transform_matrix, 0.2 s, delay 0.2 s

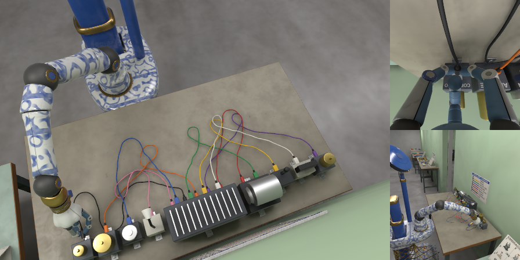R 681 -256 43, 53 -1 -85, 44 86 26, 14, tips 0 -8 146, 11 12 142, 18 -10 95. Base. Camera 857 83 1086, -37 15 -92, 34 94 2
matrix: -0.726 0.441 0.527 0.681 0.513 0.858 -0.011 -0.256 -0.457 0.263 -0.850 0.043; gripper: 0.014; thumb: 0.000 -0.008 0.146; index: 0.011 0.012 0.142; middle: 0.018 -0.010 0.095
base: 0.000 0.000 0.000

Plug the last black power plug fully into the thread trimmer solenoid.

matrix: -0.725 0.441 0.529 0.684 0.513 0.858 -0.012 -0.256 -0.459 0.263 -0.848 0.044; gripper: 0.000; thumb: 0.000 0.005 0.138; index: -0.001 -0.004 0.132; middle: 0.017 -0.010 0.095
